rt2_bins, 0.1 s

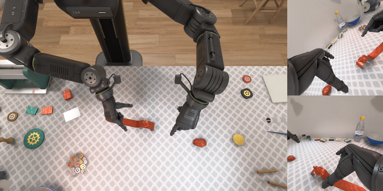R 589 181 120, 13 66 -74, 98 -19 1, 59, tips 13 -11 103, 13 86 105, 5 36 62, -8 33 56, -18 33 50. L 609 360 156, -5 -14 -99, -94 33 0, 60, tips 13 10 103, 13 -89 104, 5 -37 62, -8 -34 56, -18 -33 50. Camera 717 251 698, -36 -1 -93, -1 100 -1

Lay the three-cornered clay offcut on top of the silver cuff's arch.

0 128 125 132 126 129 129 67 128 128 128 128 128 128 128 128 128 128 128 128 128 128 128 128 129 128 128 128 128 66 128 128 128 128 128 128 128 128 128 128 128 128 128 128 128
